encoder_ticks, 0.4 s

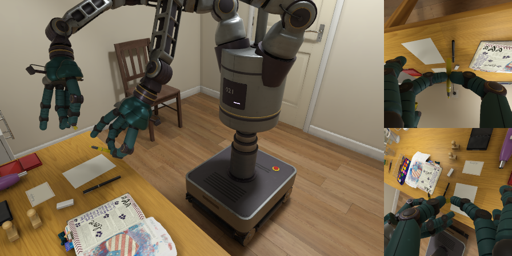R joints 39 64 51 73 141 -46 -95, 909 -191 986, 29 53 -80, 28 -85 -46, 10, tips 0 -21 231, 37 145 221, 0 18 234, -37 145 221. L joints -51 78 -52 103 -43 -28 -17, 837 -50 875, 60 -16 -78, 21 98 -4, 4, tips 0 19 208, 37 -125 232, 0 -13 211, -37 -125 231. Torso joints 160. Camera 1107 689 1413, -58 -63 -52, -72 69 -2
2493,2775,2626,2878,3649,1528,961,10,0,-21,231,37,145,221,0,18,234,-37,145,221,1471,2938,1458,3223,1559,1731,1857,4,0,19,208,37,-125,232,0,-13,211,-37,-125,231,160

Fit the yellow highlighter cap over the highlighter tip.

2475,2868,2705,2774,3667,1413,885,0,0,-19,231,37,145,221,0,14,233,-37,145,221,1434,3043,1367,3259,1661,1541,1679,0,0,8,201,37,-125,232,0,4,201,-37,-125,231,162
